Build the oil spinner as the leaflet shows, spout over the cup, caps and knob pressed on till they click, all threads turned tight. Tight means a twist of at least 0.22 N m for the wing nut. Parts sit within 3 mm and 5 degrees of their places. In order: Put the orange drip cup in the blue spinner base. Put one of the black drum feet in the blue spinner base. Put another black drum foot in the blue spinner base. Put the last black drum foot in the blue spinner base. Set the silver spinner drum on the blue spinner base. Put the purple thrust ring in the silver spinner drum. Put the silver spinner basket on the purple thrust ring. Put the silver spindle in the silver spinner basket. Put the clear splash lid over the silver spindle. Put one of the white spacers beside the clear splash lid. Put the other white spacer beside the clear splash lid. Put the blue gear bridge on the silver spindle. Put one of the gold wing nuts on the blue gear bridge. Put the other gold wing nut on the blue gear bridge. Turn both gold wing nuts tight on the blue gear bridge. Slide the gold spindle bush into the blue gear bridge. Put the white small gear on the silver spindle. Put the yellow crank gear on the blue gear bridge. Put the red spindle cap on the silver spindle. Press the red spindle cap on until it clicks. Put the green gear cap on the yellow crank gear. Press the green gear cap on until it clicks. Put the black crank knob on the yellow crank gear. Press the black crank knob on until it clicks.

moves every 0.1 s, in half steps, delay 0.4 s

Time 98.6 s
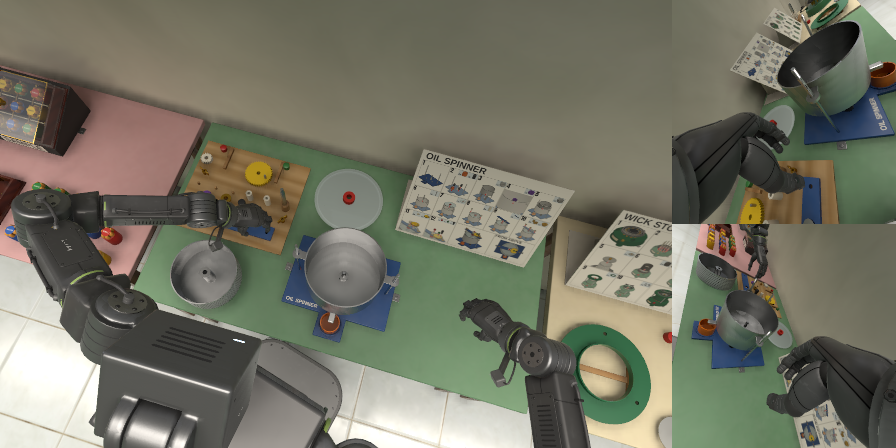C569 R584725278500600500449500586028t513519604i518560606m503560605r489560602l477562592e586670187 L457762343501600499405500468058t513496606i519423607m504427607r491457590l480451587e369687319

Lr501500498l500500498
hold
Lr500500499
Ll500499499
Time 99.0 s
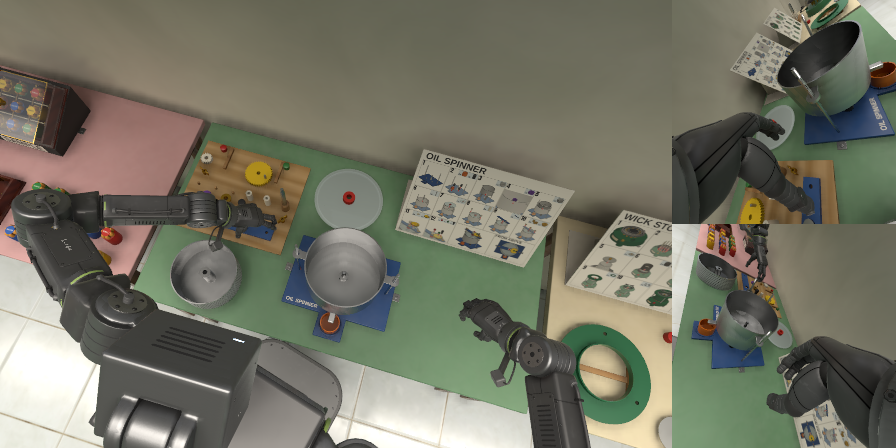C569 R584725278500600500449500586028t513519604i518560606m503560605r489560602l477562592e586670187 L457762343501600499405500468081t513510603i520411604m506411606r491467557l482468552e369687319

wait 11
L487506509500492500500t500492501i500507501m500503499
L473516522500484500500t500486501i500512501m500508499
L453530539500472500500t500484501i500515501m500512500
L438540552500462500500t500486500i500512500m500513500
L425548564500456500500t500493500i500505500m500513500
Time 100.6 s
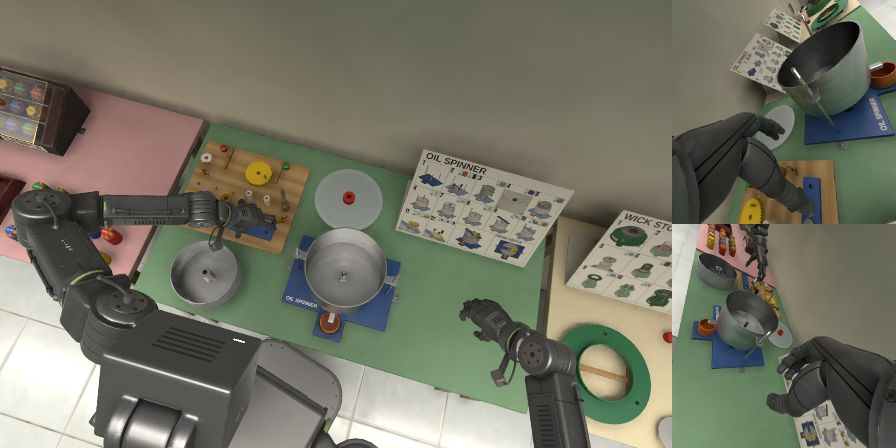C569 R584725278500600500449500586028t513519604i518560606m503560605r489560602l477562592e586670187 L456762343501600499406500467081t513509603i520413605m506412605r491467555l482467550e369687319

L419550569501452502500t500496500i500505500m500505500
L417552573501450502500m500505500
L417552573503450501500t500492500m500501500
L417552573503450501500t500499500m500502500
